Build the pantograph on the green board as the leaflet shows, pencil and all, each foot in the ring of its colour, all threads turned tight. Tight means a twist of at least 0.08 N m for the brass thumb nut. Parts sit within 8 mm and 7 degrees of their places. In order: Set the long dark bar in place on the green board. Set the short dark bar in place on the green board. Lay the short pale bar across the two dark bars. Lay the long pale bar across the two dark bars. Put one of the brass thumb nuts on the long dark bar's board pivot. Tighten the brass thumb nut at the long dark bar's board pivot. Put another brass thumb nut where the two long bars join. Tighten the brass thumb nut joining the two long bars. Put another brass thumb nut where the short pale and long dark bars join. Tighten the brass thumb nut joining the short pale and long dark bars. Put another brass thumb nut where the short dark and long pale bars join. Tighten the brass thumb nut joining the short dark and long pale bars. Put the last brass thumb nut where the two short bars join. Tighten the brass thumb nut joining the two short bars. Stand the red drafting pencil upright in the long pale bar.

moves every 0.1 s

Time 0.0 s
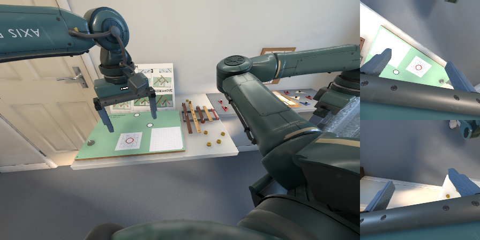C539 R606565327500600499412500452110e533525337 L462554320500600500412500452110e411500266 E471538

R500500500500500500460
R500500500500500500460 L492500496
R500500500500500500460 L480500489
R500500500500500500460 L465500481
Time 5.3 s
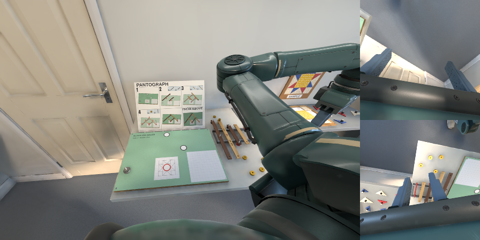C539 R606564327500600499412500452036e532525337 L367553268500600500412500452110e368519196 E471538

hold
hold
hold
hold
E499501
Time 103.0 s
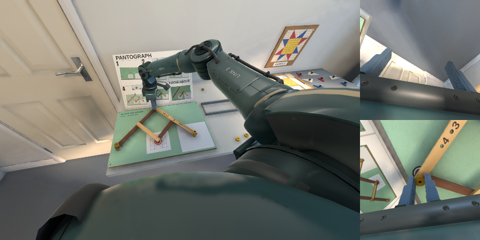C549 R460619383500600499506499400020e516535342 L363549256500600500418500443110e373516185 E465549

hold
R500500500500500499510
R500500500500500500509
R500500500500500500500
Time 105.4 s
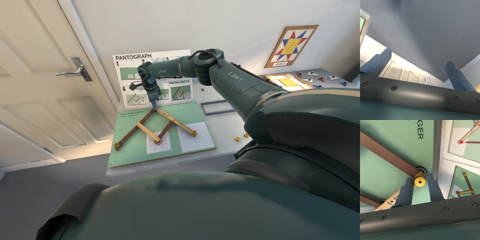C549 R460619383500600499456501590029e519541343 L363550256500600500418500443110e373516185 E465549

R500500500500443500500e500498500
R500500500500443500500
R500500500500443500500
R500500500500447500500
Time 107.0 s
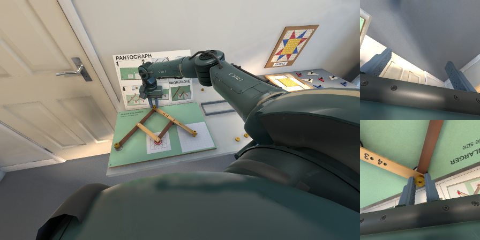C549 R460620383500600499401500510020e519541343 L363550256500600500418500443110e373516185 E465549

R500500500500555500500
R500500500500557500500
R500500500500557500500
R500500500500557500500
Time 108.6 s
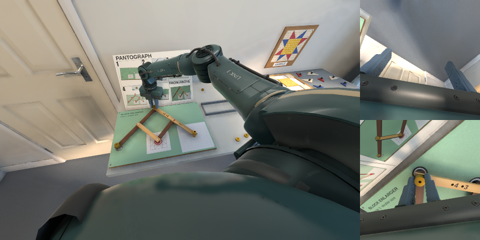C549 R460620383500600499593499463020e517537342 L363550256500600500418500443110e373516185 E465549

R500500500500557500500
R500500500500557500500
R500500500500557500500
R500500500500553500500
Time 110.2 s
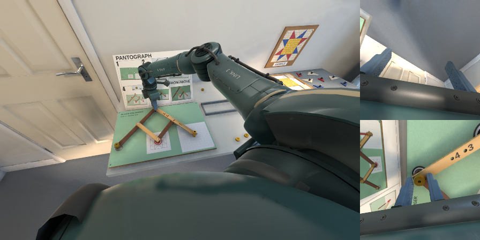C549 R460620383500600499557499418029e517536342 L363550256500600500418500443110e373516185 E465549

R500500501500443500500
R501500500500443500500
R500501500500443500500
R500501500500443500500
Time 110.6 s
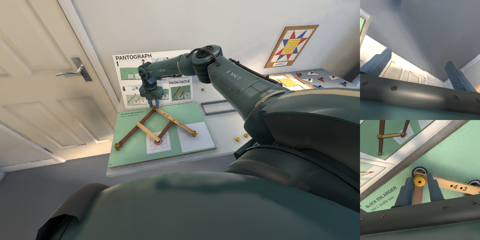C549 R461620383501600499598499478029e517538343 L363550256500600500418500443110e373516185 E465549

R500500500500443500500e500499500
R500499500500443500500
R499499500500443501500
R500500500500443501500
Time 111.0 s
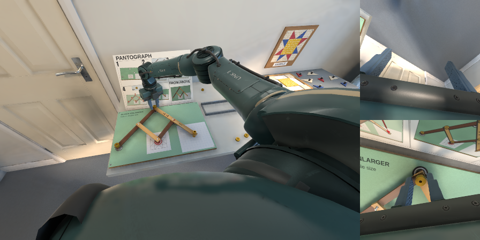C549 R461620383500600499573501568029e518539343 L363550256500600500418500443110e373516185 E465549

R501500500500443500500
R500500500500443500500
R500501500500443500500
R500501500500443500500
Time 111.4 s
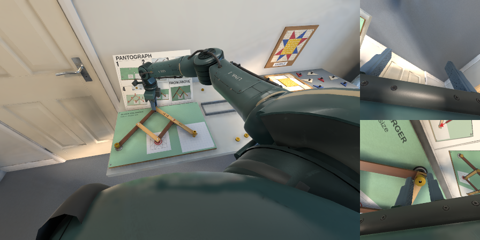C549 R461620383500600499497501600029e518540343 L363550256500600500418500443110e373516185 E465549

R500500500500443500500
R499499500500443500500
R500500500500443500500
R500500500500443500500
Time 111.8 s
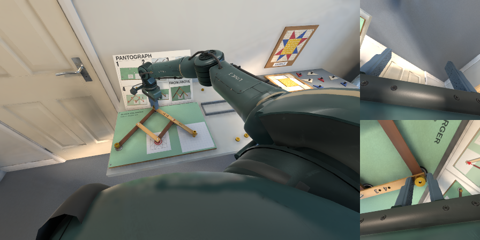C549 R461620383500600499422501563029e519541343 L363550256500600500418500443110e373516185 E465549

R500500500500444500500
R500500500500443500500
R500500500500455500500
R500500500500479500500
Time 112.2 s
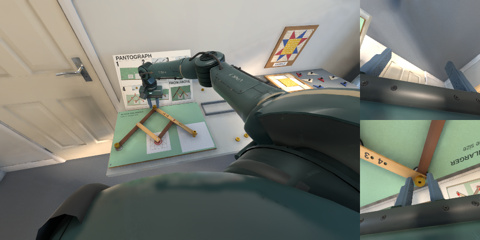C549 R460620383500600499400500497029e519542343 L363550256500600500418500443110e373516185 E465549

R500500500500495500500
hold
hold
R500500500500500500471
hold
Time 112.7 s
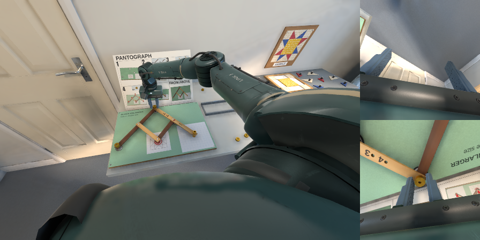C549 R460620383500600499400500495021e519542343 L363550256500600500418500443110e373516185 E465549

hold
hold
R500500500500513500500e499496500
R500500500500534500500
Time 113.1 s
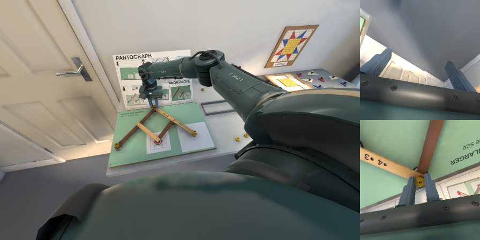C549 R460620383500600499401500510020e519541343 L363550256500600500418500443110e373516185 E465549

R500500500500549500500
R500500500500554500500
R500500500500554500500
R500500500500554500500
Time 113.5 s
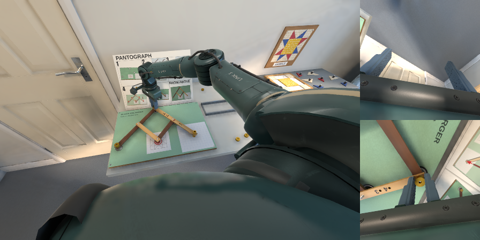C549 R460620383500600499438501578020e519541343 L363550256500600500418500443110e373516185 E465549

R500500500500554500500
R500500500500554500500
R500500500500554500500
R500500500500555500500e497495500
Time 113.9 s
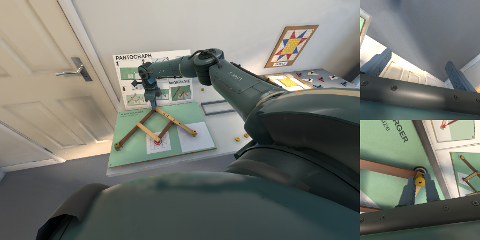C549 R461620383500600499514501599020e519540343 L363550256500600500418500443110e373516185 E465549

R500500500500555500500
R500500500500554500500
R500500500500555500500
R500500500500554500500
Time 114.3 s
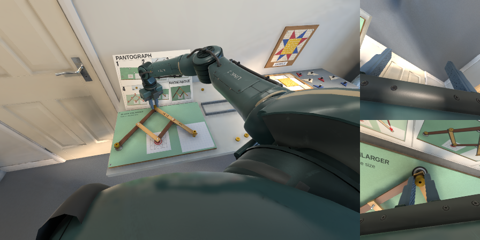C549 R460619383500600499582500557020e518539343 L363550256500600500418500443110e373516185 E465549

R500500500500554500500
R500500500500554500500
R500500500500555500500
R500500500500555500500
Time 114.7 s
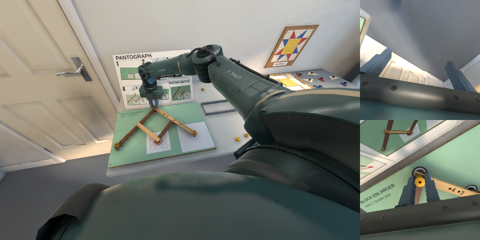C549 R461620383500600499598500479020e517538343 L363550256500600500418500443110e373516185 E465549

R500500500500554500500
R500500500500554500500e498494499
R500500500500555500500
R500500500500555500500
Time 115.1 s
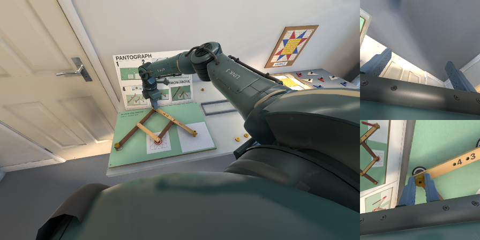C549 R461620383500600499552499415019e517536342 L363550256500600500418500443110e373516185 E465549

R500500500500543500500
R500500500500522500500
hold
hold
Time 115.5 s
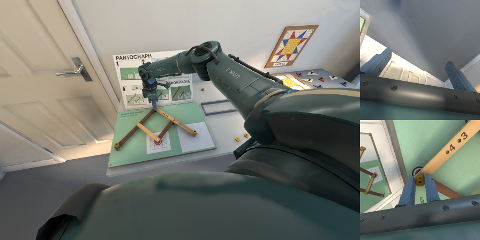C549 R461620383500600499526499404020e516536342 L363550256500600500418500443110e373516185 E465549

R500500501500512500500
R500500501500521500500
R500500500500516500500
R499500500
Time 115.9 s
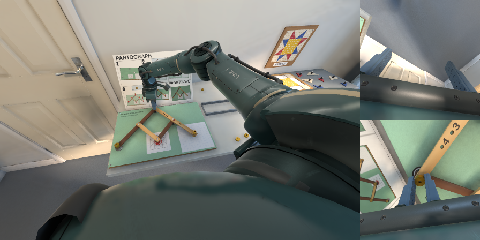C549 R461620383500600499506499400020e516536342 L363550256500600500418500443110e373516185 E465549

hold
hold
R500500500500512500500
R500500500500521500500
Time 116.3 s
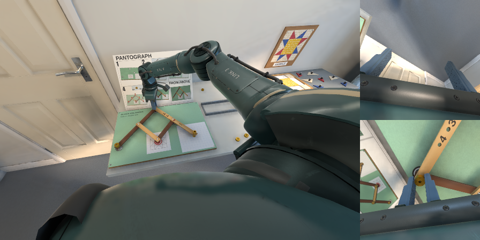C549 R460620383500600499495499400020e516536342 L363550256500600500418500443110e373516185 E465549

R500500500500515500500
R500500500500505500500
hold
hold
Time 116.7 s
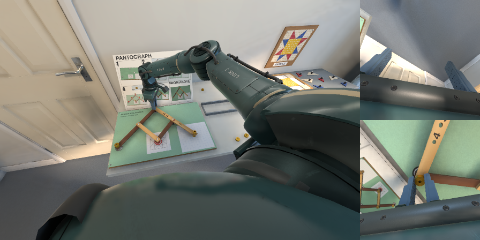C549 R460620383500600499486499401019e516535342 L363550256500600500418500443110e373516185 E465549

R500500500500511500500
R500500500500520500500
R500500500500515500500
hold
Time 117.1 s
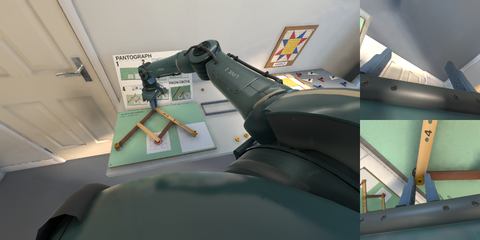C549 R460620383500600499468499405019e516535342 L363550256500600500418500443110e373516185 E465549

R500500500500503500500
hold
hold
R499500500500501500513
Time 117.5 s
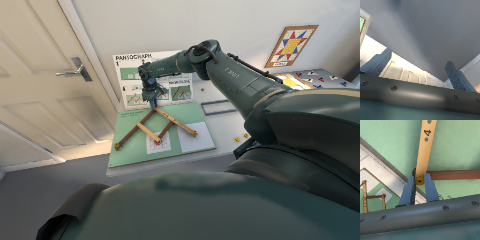C549 R461620383500600499468499405019e516535342 L363550256500600500418500443110e373516185 E465549

hold
hold
hold
hold
hold
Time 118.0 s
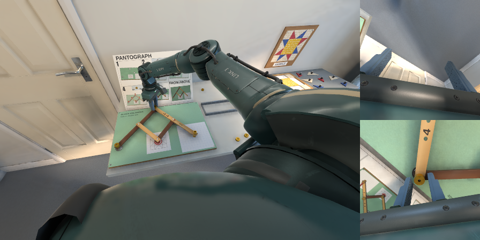C549 R460620383500600499467499406032e515535342 L363550256500600500418500443110e373516185 E465549

R501486500
R504472499500497500504
R516473495500485501500
R531484489500471500500
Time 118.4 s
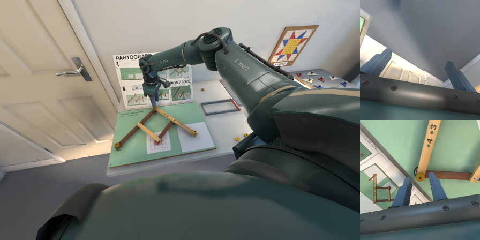C549 R465611381500600499482499402036e522529344 L363550256500600500418500443110e373516185 E465549

R545493485500459500500
R552499482500452500500
R555502480499449500500e562497499
R555502480499448499500e559502495
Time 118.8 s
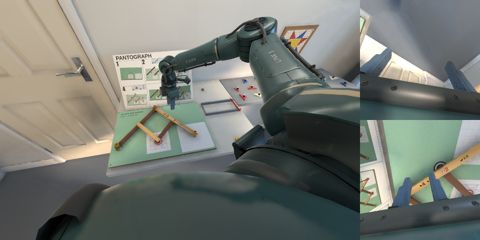C549 R488610373500600499552499414036e546523345 L363550256500600500418500443110e373516185 E465549

R554501480500448499500
R554501480500448500500e558507485
R555502480499448500500e558512480
R555502481499448499500
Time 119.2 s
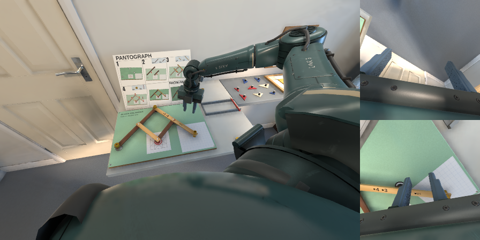C549 R512610365500600499597500476036e573527339 L363550256500600500418500443110e373516185 E465549

R554501481500449499500
R554501480500449500500
R555502480500448500500
R555502480500448500500
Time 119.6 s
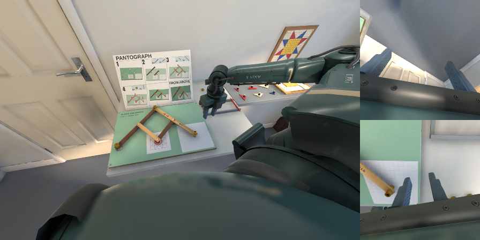C549 R536611356500600500586500551036e595532323 L363550256500600500418500443110e373516185 E465549

R554501481500449499500
R552501481499450499500
R552502481499450499500
R553502482500450500500
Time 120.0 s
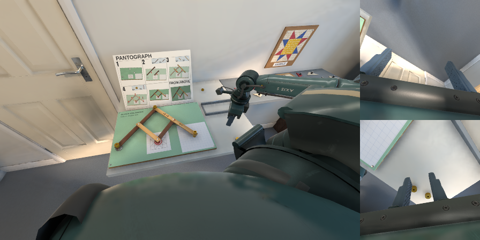C549 R559611348500600499528501596036e611539301 L363550256500600500418500443110e373516185 E465549

R551501482500452500500e518508448
R548502482500454499500e513506452
R539505486500461499500e508503463
R529510490499471500500
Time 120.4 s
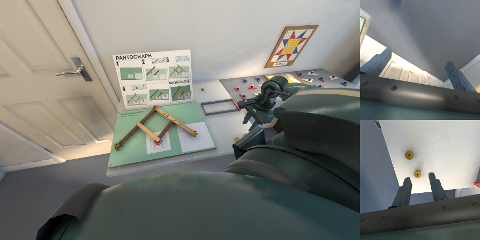C549 R578612341500600500467500595036e617541281 L363550256500600500418500443110e373516185 E465549

R516517494499484500500
R506522498500494499500
R501517500
hold
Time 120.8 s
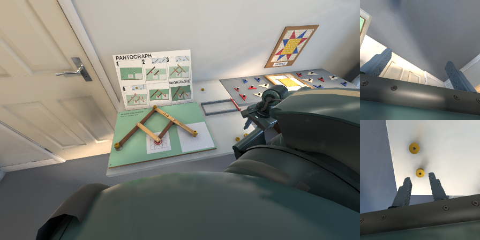C549 R581620340501600499458501591036e617540280 L363550256500600500418500443110e373516185 E465549

hold
hold
hold
R500510500
R500520500e499503506
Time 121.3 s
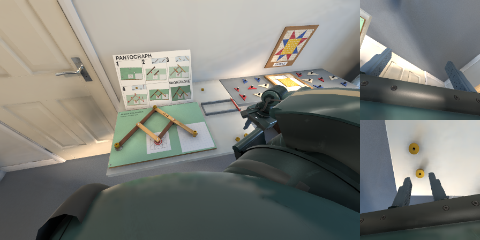C549 R581621340501600499459501591036e617540281 L363550256500600500418500443110e373516185 E465549

R500522500e499504506
R500519501
R500511501
hold
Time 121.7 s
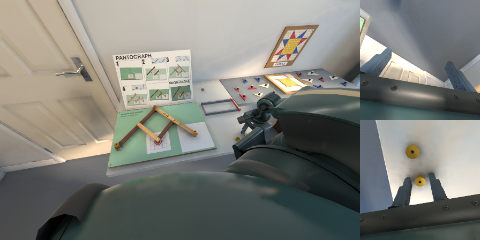C549 R581629340501600499459501591036e616541284 L363550256500600500418500443110e373516185 E465549

hold
R500499500500499500464
hold
hold
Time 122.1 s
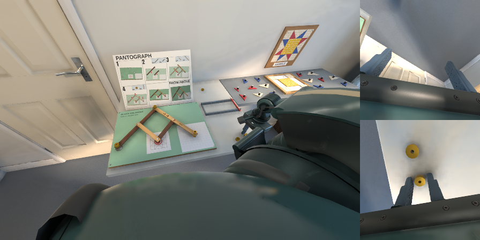C549 R581629340501600499458501591024e616541284 L363550256500600500418500443110e373516185 E465549

hold
hold
hold
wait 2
R500485500
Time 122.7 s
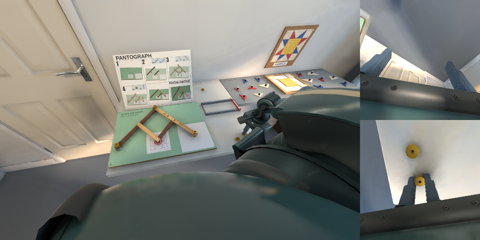C549 R581628340501600499458501591019e616541284 L363550256500600500418500443110e373516185 E465549

R499468500e503498486
R495459499500498500500e502500487
R487458501500494500500e501499495
R466471503500483500500e497498517
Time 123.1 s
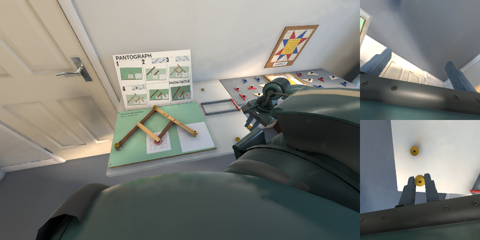C549 R576611340500600500451500587019e617540279 L363550256500600500418500443110e373516185 E465549

R446486505499473500500e492494541
R435495507499468500500e486494555
R433499507500467500500
R433499506500466501500
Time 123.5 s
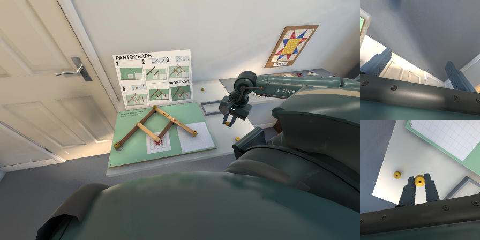C549 R552609343501600499420501560019e611537301 L363550256500600500418500443110e373516185 E465549

R434499505500466501500
R434499506500467501500
R433499506500467501500
R433499506500467501500e444488548
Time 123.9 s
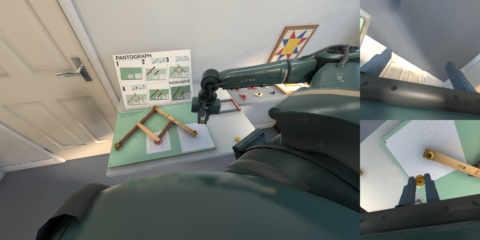C549 R519609346500600499400500506019e592533327 L363550256500600500418500443110e373516185 E465549

R434499506500467500500
R433498506501466500500
R433499505500466501500
R433499505500467501500
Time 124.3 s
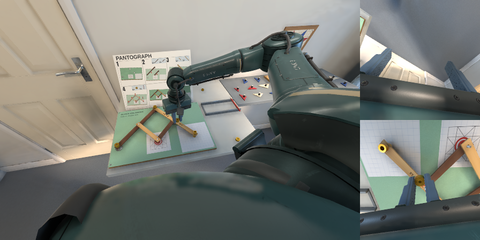C549 R490609348501600499410500457019e564530342 L363550256500600500418500443110e373516185 E465549

R433499506500467501500e436497513
R434499506500467500500
R434498506501467500500
R435498505501467501500
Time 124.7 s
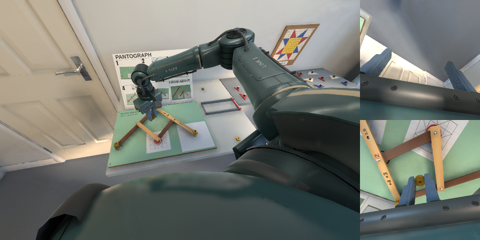C549 R461607351501600499442499419019e535529346 L363548256500600500418500443110e373515185 E465549

R440500505500469501500
R455505504500477501500
R473510503501486501500
R489508502
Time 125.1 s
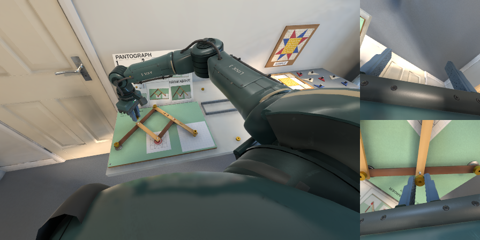C549 R444610352500600499468499405019e516534342 L363549256500600500418500443110e373515185 E465549

R498503501501498500500
hold
hold
R500505500
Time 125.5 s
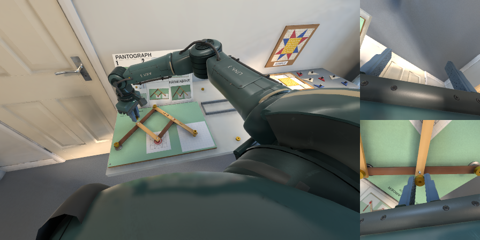C549 R444610352500600499469499405019e515534342 L363549256500600500418500443110e373515185 E465549

R500509501
R500511500
R500510500
R500508500
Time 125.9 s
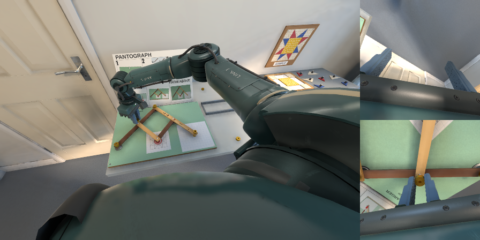C549 R444615352500600499469499405019e514536341 L363549256500600500418500443110e373515185 E465549

R500506500
hold
hold
hold
R500502500
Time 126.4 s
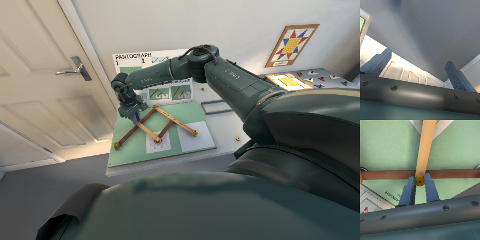C549 R444616352500600499469499405019e514537341 L363549256500600500418500443110e373515185 E465549

R501504500
R501506500
R500505500
R500503500
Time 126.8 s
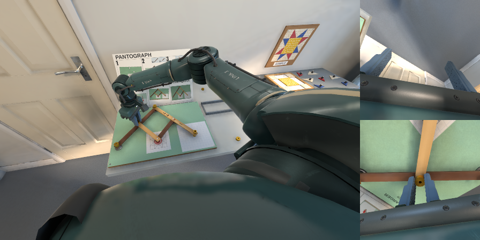C549 R444618352500600499469499405019e513538341 L363549256500600500418500443110e373515185 E465549

hold
hold
R500501500499524500500
R500501500499547500500
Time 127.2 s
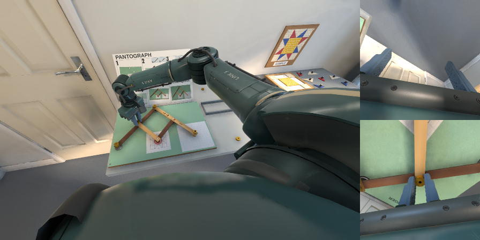C549 R444618352500600499447499415019e513539341 L363549256500600500418500443110e373515185 E465549

R500501500500555500500
R500501500500556500500
R500501500500556500500
R500501500500556500500e498497500
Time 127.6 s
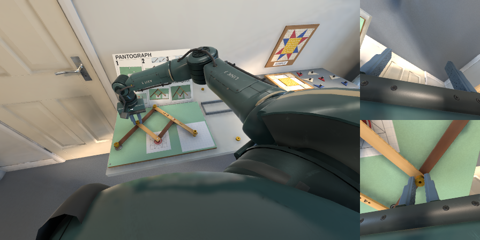C549 R444618352500600499402500482019e513538341 L363548256500600500418500443110e373515185 E465549

R500501501500557500500
R501501501500557500500
R501501501500557500500
R501501501500556500500
